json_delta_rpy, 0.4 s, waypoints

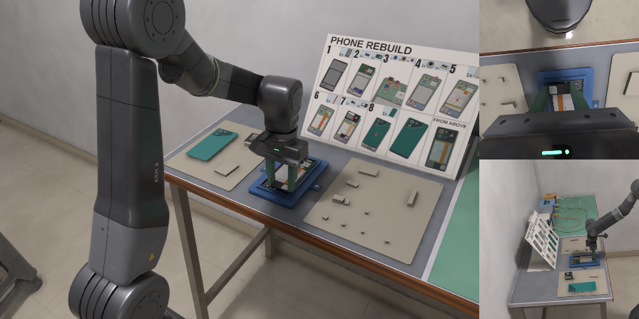R 500 -43 36, 0 0 -100, 0 100 0, 43. Base. Camera -126 -405 602, 65 50 -57, 58 -82 -6

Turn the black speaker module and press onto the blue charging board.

{"arm": {"position": {"x": 0.6, "y": 0.4, "z": -4.9}, "rotation": {"roll": -0.4, "pitch": -0.2, "yaw": -0.4}, "grip": 0.36}, "base": {"forward": 0.0, "left": -0.1, "turn_left": 0.0}}
